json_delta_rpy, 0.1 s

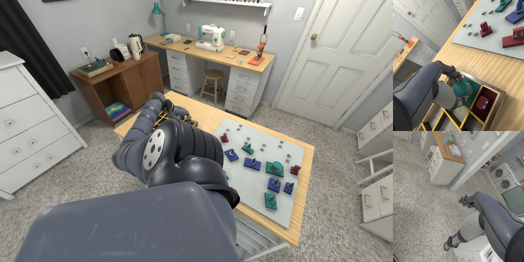R 496 -113 1293, 0 0 -100, 100 0 0, 96, tips 15 -12 123, 21 106 124, 4 106 125, -13 107 122, -28 104 102. L 108 717 928, 1 -2 -100, -95 -31 -1, 35, tips 14 -21 125, 24 -70 125, 6 -71 125, -10 -43 56, -22 -41 51. Base. Head 79 46. Camera 65 79 1540, 13 68 -72, 98 -19 0

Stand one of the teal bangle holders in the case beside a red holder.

{"left": {"position": {"x": -0.3, "y": -0.7, "z": -2.3}, "grip": 0.21}}
